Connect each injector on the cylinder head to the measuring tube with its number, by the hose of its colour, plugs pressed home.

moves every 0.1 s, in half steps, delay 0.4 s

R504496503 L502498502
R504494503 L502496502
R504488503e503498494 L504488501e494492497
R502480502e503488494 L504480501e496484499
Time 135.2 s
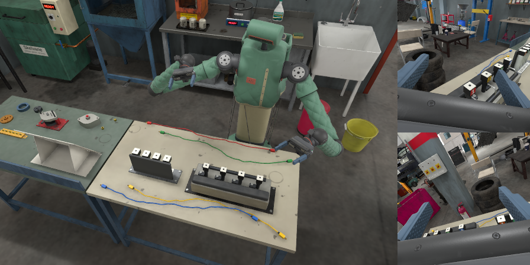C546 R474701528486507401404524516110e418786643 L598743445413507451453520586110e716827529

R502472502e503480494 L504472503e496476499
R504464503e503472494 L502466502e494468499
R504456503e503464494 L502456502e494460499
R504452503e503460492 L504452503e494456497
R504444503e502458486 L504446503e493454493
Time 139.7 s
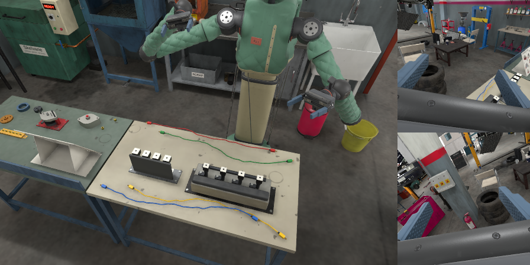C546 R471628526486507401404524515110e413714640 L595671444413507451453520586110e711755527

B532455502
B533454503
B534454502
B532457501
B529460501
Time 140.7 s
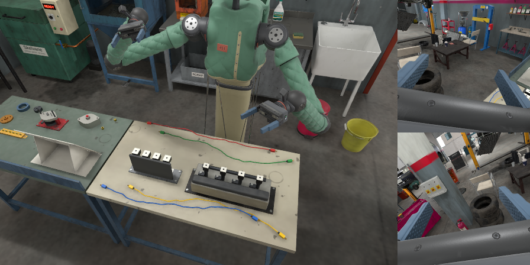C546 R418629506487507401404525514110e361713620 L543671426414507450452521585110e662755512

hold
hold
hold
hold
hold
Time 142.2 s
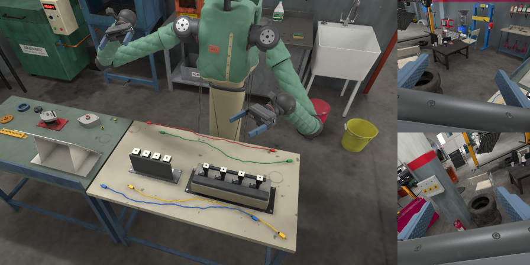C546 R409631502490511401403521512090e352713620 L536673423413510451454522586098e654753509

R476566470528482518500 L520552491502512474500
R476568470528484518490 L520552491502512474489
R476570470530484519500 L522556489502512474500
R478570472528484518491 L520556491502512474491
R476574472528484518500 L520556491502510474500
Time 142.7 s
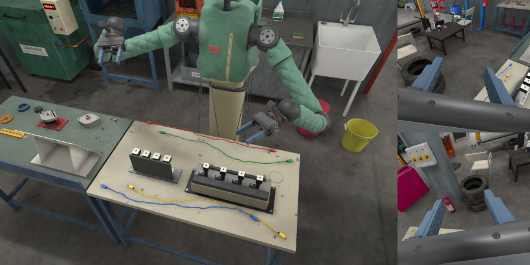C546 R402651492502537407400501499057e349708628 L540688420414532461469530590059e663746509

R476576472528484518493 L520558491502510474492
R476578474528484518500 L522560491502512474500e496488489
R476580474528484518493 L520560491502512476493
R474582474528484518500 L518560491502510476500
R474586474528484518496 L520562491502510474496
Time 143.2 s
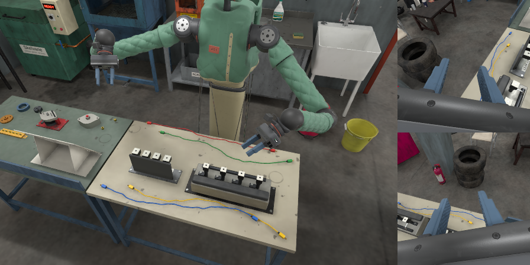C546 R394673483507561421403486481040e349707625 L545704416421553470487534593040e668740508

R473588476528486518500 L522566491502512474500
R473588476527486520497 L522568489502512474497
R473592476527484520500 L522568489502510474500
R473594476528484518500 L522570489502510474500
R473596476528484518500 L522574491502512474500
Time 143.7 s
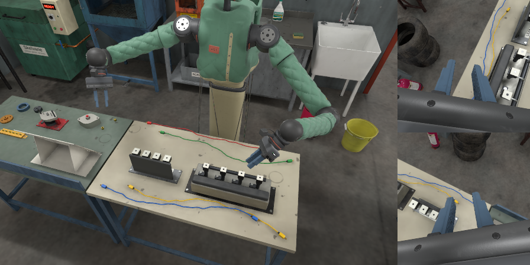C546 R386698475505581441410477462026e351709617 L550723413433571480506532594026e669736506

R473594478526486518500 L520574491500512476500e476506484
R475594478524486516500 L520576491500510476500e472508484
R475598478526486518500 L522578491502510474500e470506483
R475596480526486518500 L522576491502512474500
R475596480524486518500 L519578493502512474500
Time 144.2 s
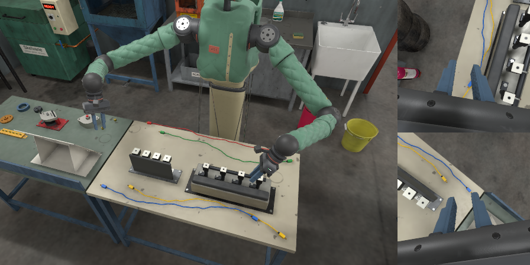C546 R379722468498592462421475444026e354713607 L554742410448584487522528593026e667734504

R477596480524486516500 L517578492502510474500
R478594483524486516500 L517574492500510474500
R478596485524486518500 L519576495500512474500
R478596485524486518500 L519574497502512476500
R480596485522486515500 L516574498502510476500
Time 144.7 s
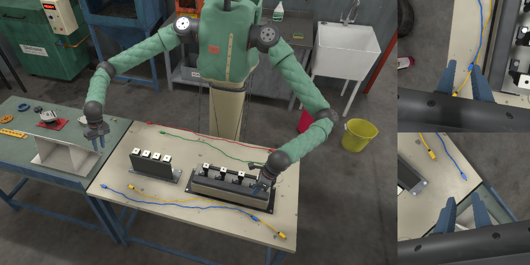C546 R372750462487598484433479428026e359717595 L559764407469595493538519591026e663735501

R482594487522486515500 L514574498500510474500
R481596489522486515500 L514576498500512474500e452518483
R483598489522486517500 L516576500502512474500
R487596492522486515500 L512570504502510476500
R490590497520488513500e554534437 L510558501501508480500
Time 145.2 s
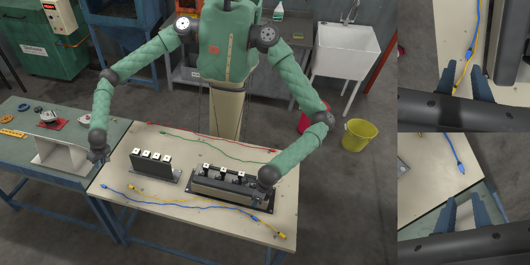C546 R365781457471596506448489415026e366722582 L564788405495600496552506585026e657736498

R494570501515492510500 L508544503500508484500
R499546504509494507500 L505528505500506490500
R500518502503496505500 L503510505499502496500
R502502502
hold
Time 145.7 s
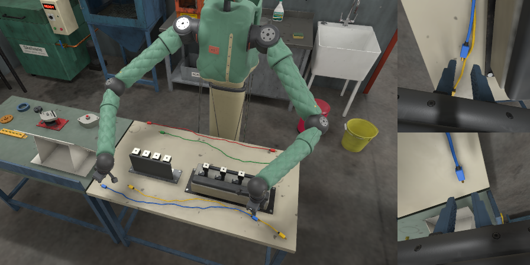C546 R362804455460590518457499410026e376729571 L566805405513599498559494581026e650739496

hold
hold
hold
R502496502
L502494502
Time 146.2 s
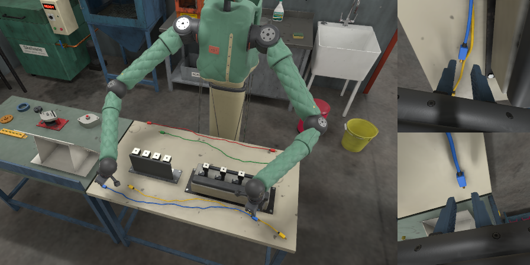C546 R361806455458589519459500409026e377730569 L567806405515599497559493580026e650739496

R501494504
hold
hold
L500498502
R500504502 L500504502500500498500
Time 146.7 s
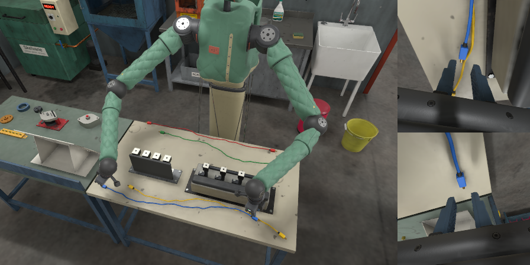C546 R362806455458589519459500409026e377730570 L567806405515599497559493580026e650739496

R497516504 L502514502501498494500
R495532505 L502530500500498490500
R493546507 L502546500500498488500
R491550507 L502550502500498490500
R493540505 L506540503
R497528506 L506528503
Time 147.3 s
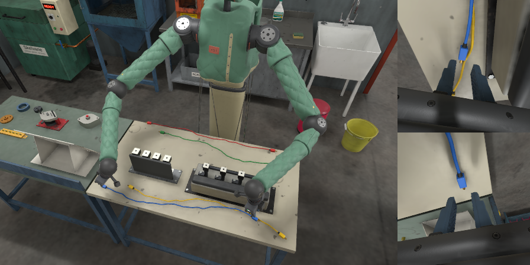C546 R361809455458589519459500409026e378731569 L567809405518598498558491581026e647740495

R499516506 L504518503
R499508504 L502510502
hold
hold
R500496502500502500474 L500498502500500500474
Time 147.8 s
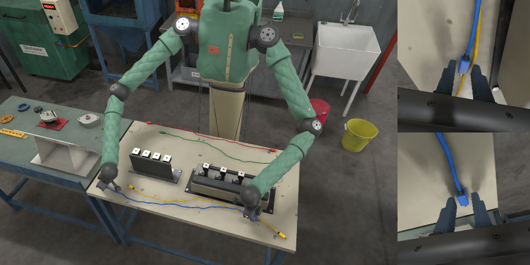C546 R359821456458589519459500409026e380735569 L568820405524597498557488581026e644743495

hold
hold
hold
R502494502498500500500 L502494502
R506480503494502497500 L498480502499496506500
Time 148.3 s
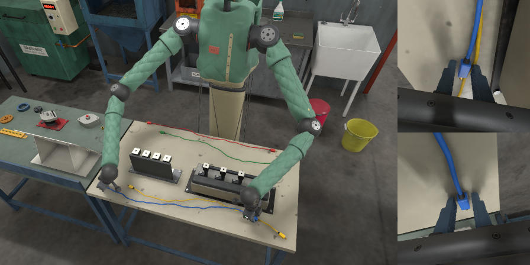C546 R359822456458589520458500409018e381735568 L567821405524597498557488581016e643743495

R509462505491504493500 L491462503500492512500e492504501
R515440506484510487500 L483440506499488520500
R521424509480514485500e480492527 L476424509498484528500
R527418512476514482500e479496533 L472416510497482532500
R530420513477514480500e479496535 L470418514499480532500
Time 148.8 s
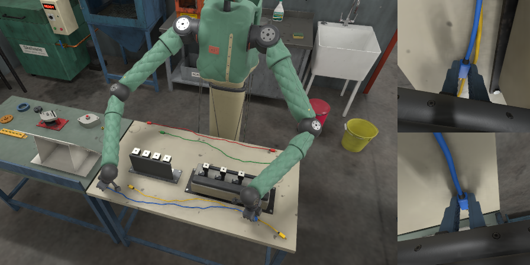C546 R359819456460590518457498410015e378734571 L567819405521598498556490582016e645743496

R533424511475514480500e481496534 L467424517499480532500
R535430511474514482500 L465428519499480532500
R536432514474516482500 L462428523499480532500
R538438516477514480500 L464436527499480532500
R542442518477514480500 L461436531499480532500
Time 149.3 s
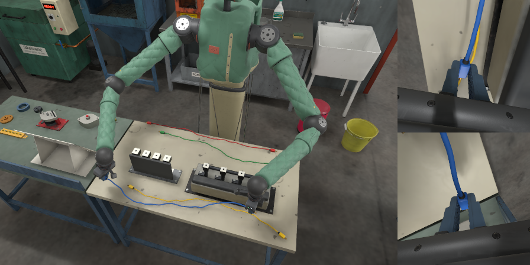C546 R366799459475597502446488417015e368731586 L560798407495600498542504591016e653743500

R544444519475514480500 L458440534497482532500
R546450519475516480500 L456444540497482532500e498532524
R545452521477516480500 L455450544499480532500
R549458524474514482500 L450454547499480532500
R553460524474514482500 L448456551497480532500
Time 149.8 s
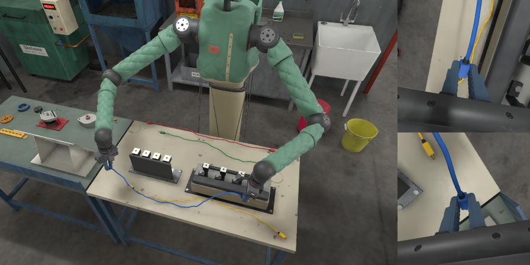C546 R376782463492598481432480430015e362729601 L548780414466594492521516597016e660746506

R555466524475514480500 L447462559497480532500
R555470524475514480500 L446466561499482534500
R555474526474514482500 L446470561499482534500
R559474527474514482500 L446474561497480532500e476562549
R557478527475514480500 L451478557498480530500e470566552
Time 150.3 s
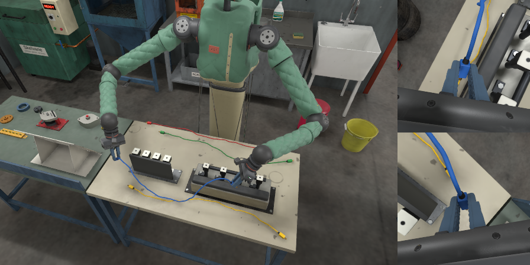C546 R390771468504591458419479446015e359730617 L534768427442579481496521598016e662755516

R555482526475514480500 L451480557497480532500
R551486526474514482500 L456484552497480534500
R551488526474516482500 L458492550499480534500
R549494524474516482500 L465498543497480532500
R547500521474514482500 L468504538497480532500
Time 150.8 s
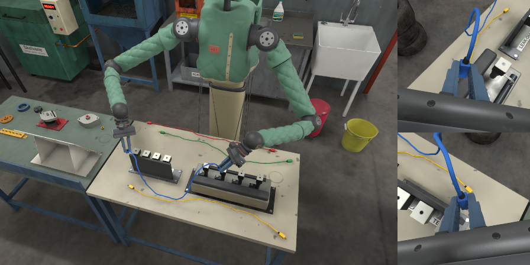C546 R404765476512577437409484462015e358733632 L520761443426559468472517595016e658771531

R540512518474514482500 L475512531497480532500
R532522515476512482500 L482522524498482530500
R521526509484510487500 L492524513498486524500
R512524504489506492500 L497520504500490516500
R506514501494504497500 L502510500
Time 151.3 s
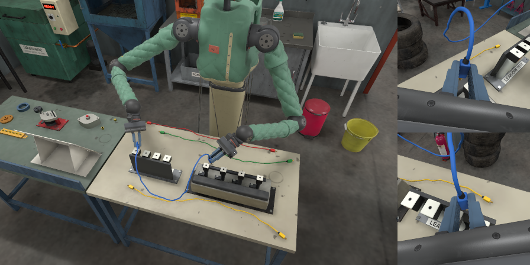C546 R417764482514557419403493479015e365744645 L509760455419534452451507587016e645791555

L502504502500498502500
hold
hold
hold
hold
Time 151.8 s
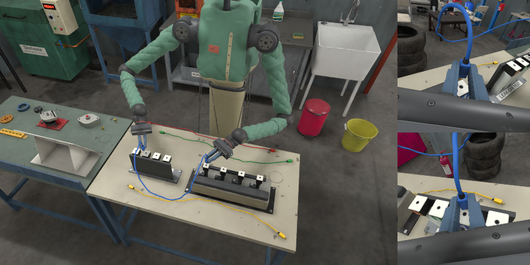C546 R420770483513546412401500486015e372754650 L507765457420521444443500582016e639797568

L504496503
R504496503 L506496503
hold
hold
hold
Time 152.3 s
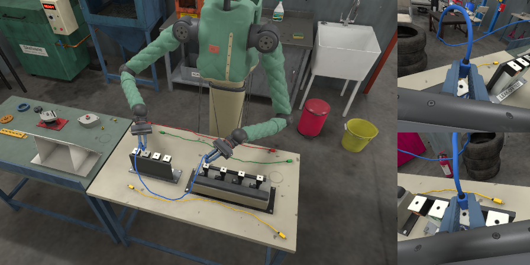C546 R420769483512546412401500486015e372754650 L506765457420521444443500582016e638797568

hold
hold
hold
hold
R506498501 L502500502
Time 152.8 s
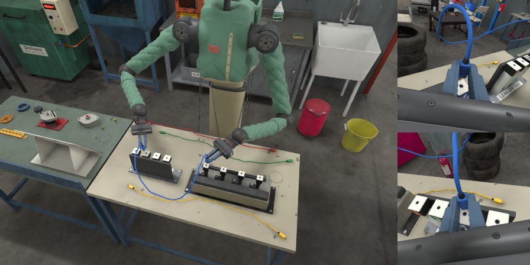C546 R420769483512546412401500486015e372754650 L507765457420521444443500582016e639797568

R510502501 L499504504
R512510502 L497508508
R514514502 L497514508
R510512503 L499512506
R506508503 L502510502
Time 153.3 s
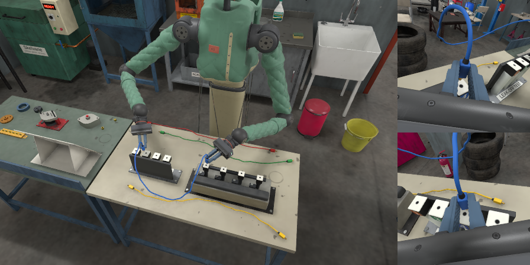C546 R421770483512546412401500486015e373755650 L507766458420521444443500582016e638797568

R504508501 L504510501
R502512500 L504514501
R502514502 L504516503
R502518502 L502516502
R504524501 L502522500
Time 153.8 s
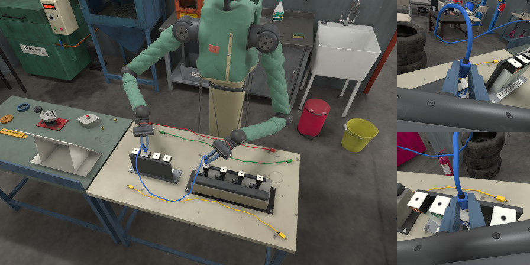C546 R423774484512546412401500486015e375757651 L506769458420521444443500582016e638798570

R504526501 L502526500
R504532501 L502532500
R504538499 L502538500
R504532499 L500538500
R504528499 L500532500
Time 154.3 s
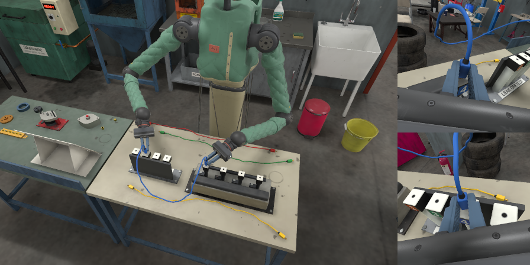C546 R422776484512544411401499486015e377760652 L506772459420519443442500582015e639798571

R504512499e485488492 L500514500
R504496499 L500498500
R504492501 L502494500
L502492502
hold
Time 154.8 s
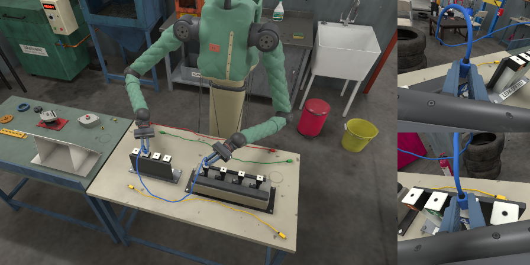C546 R422777484512543411401499486015e377760651 L506773459420517443442500582015e639798571

hold
hold
hold
hold
R504504501 L504506503e505496491
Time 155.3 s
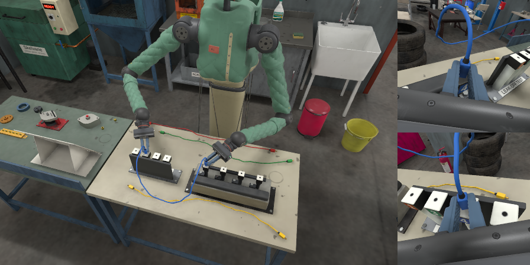C546 R422777484512547413401500486015e375758651 L506773458420522444443500582015e638798571

R504516501 L502518502
R504518501 L502520502
hold
R504508501 L502510500
R504500501504498501510 L502502500505502497510
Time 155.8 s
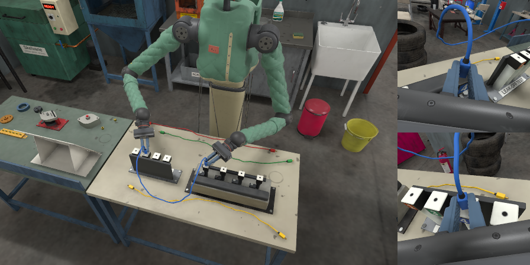C546 R422777484512546412401499486015e377759652 L506773459420520444442500582015e639798571

R504498501 L502500500
L502498502
hold
R503494505 L505496505500500498500
R502486512504498503500 L515490510499502494500
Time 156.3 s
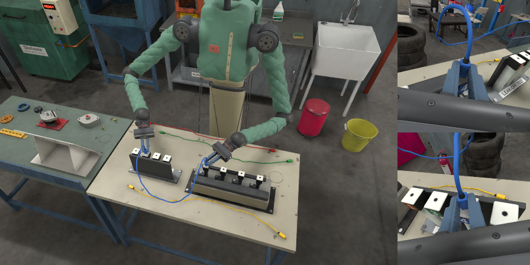C546 R422777484513545412401500486015e376759651 L506773459420520444443500582015e640798571

R501478522507496505500 L528482514498506488500
R497470532513494508500 L544476515499510480500
R495464536516490513500 L559474513498512473500
R491460533520488515500 L566476502497514469500
R490464527522488515500 L566480492497516467500
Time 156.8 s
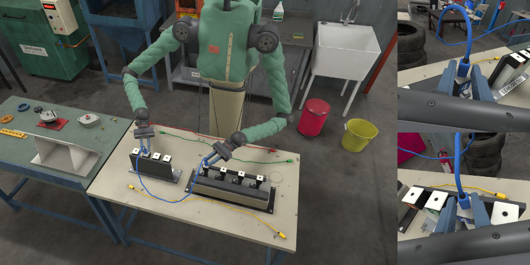C546 R422776485513548413401499484025e373755652 L507772460420523445444502583025e643796569

R487472516524488516500 L563486483499518467500e582412415
R487478508524488516500 L562490475499518469500e573410420
R484484500522488513500 L564494465497516469500e559416428
R483488493522488513500 L563496461497516467500
R480492485522488515500 L565498455497516467500
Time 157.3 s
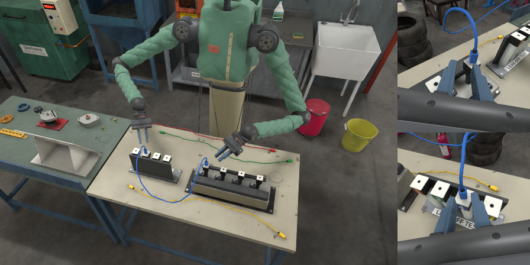C546 R420767493514564424404490474025e360735649 L523766460423544454458518589025e667777552

R481496477522488515500 L564502451499516467500
R480502469524488516500 L563504447499516467500
R479504463524488518500 L563506441497516467500
R478508456522488515500 L562508437497516467500
R477512450522488515500 L562508435497516467500
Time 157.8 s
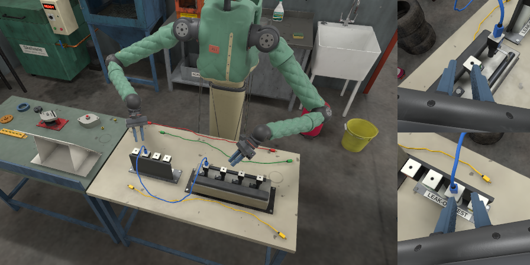C546 R414765490511580441410484461025e357730636 L540766449433565464479530593025e681756535

R476516446522488515500 L561510432497516467500
R476518446522488515500 L561510432497514467500
R476520446522488517500 L559512432497514469500
R477522448522488517500 L556514434497516469500
R481526451522488515500 L556516434497516467500
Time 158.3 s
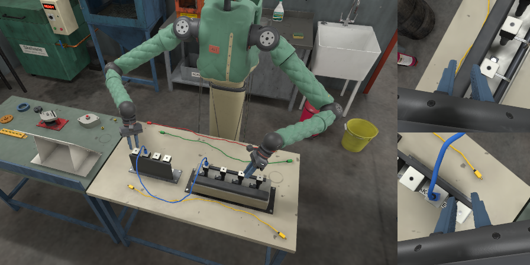C546 R407768476503593463419481445025e361734614 L559769429453584472507535593025e682742523

R481528455522488515500 L556518436497514467500
R484530461522488515500 L554522439495514467500
R487532466520488515500 L549524441495516467500
R488536470520488517500 L547526444497516467500
R492538473522488517500 L544530448497516467500e453502463
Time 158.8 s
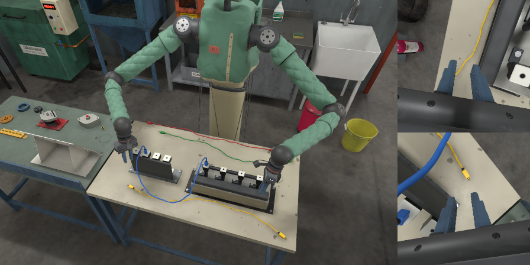C546 R402775462493598482428483433025e368734591 L573774412474593475528532590025e678735512

R495542479522488515500 L542538452495516467500
R498546486522488515500 L539544455495514467500
R501548492522488517500 L534548461497514467500
R507552497520488515500 L529554466497516467500
R510552503518490515500 L522560473495516469500
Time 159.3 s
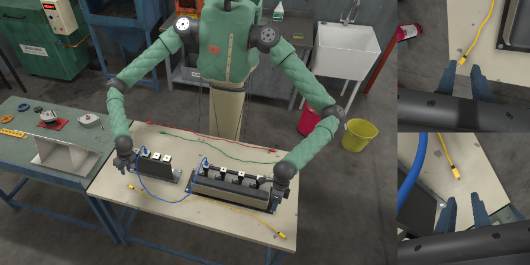C546 R399786453480598501439488422025e376733574 L587782395500597474550522583025e670732504

R511550510518490513500 L517564484496514471500
R510542512515492510500 L509556491497510477500
R506526511509496507500 L502538498496508485500
R505510507504498503500 L500516502497504491500
L499502504
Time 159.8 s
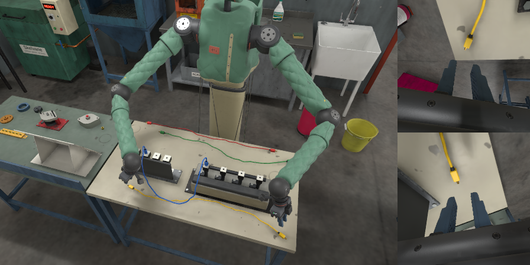C546 R400802451463591519450498413025e385735563 L596800385527591469568505573025e662733499

R497498504
hold
hold
R500498502
R498498502 L498496502
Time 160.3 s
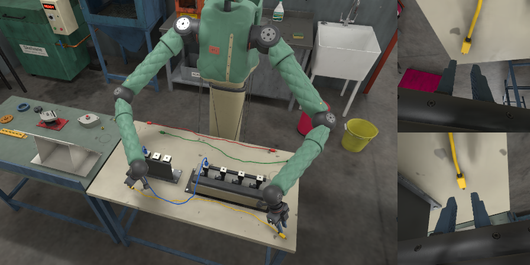C546 R402806452460589522452500412025e387736561 L596806384533589467570500571025e660735498

R495500503 L496496501
L495496503
hold
hold
hold
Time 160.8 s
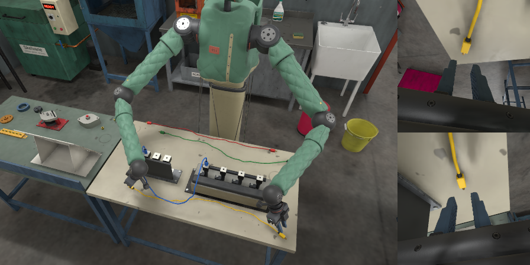C546 R401806452460589522452500412025e387736561 L596806384533589467570501571025e659735498

hold
R497508504 L500508502
R497522508 L502522500
R493540509500502500500 L502538498
R490550511 L505548497500500500500
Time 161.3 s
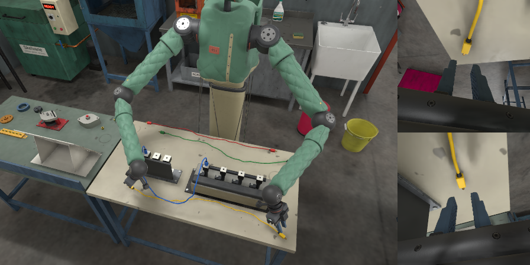C546 R401807452460589522452500412025e386736561 L596806384533589467570501571025e659735498

R493544509 L504544499
R495530507 L504530501
R497520506 L502518502e466520495
R497514504e524516485 L502512500500500500500
R497506504 L500504502
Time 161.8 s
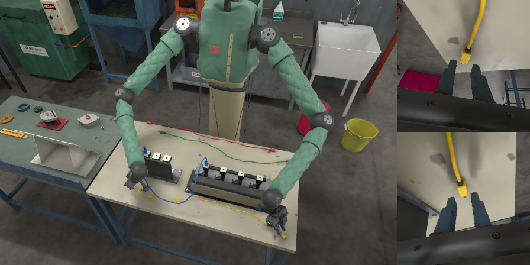C546 R399816454460589523451500413025e388739562 L597816383533589467570500571025e656738498

hold
L500496502
R500496502500500500475 L500496502500500500475
hold
R500498502
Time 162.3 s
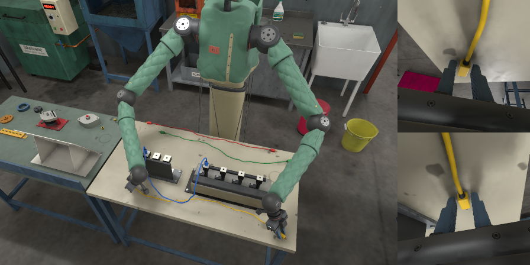C546 R399821454460589522451500413025e389741563 L597821382533589468570500571025e655740499

hold
R500496502498502500500 L497494504
R500486502494504497500 L495478505499496504500
R499470504491504495500 L493460509500492512500
R499450506485508490500 L489436517501486520500
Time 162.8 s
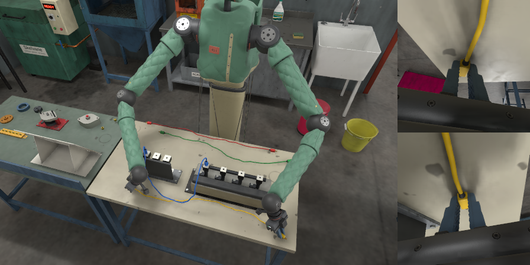C546 R399821454460589522451500413015e390741562 L597821382533589468570500571015e654740499

R499434506480512487500 L485420522500482526500
R501428508478512485500 L482414526500480528500
R501428508476514484500 L480416527500478530500
R500432510476514484500 L477422529500478530500
R502434510476514484500 L475426529501478531500
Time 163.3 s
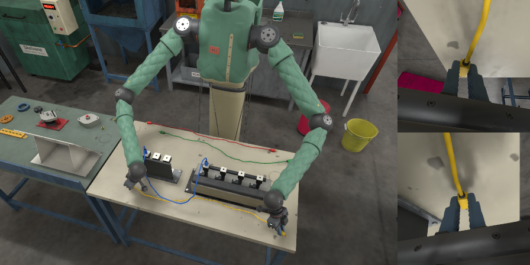C546 R399812455468593514445494417015e383739569 L595809385523593470562509578015e661737501

R502434512474514482500 L475430531501478531500e510506512
R502434514474514482500 L475434535500478530500
R502438516476514484500e484504540 L474438539500478530500
R503442519476512484500 L472442538500480530500
R505446523476512484500 L470446540500480530500
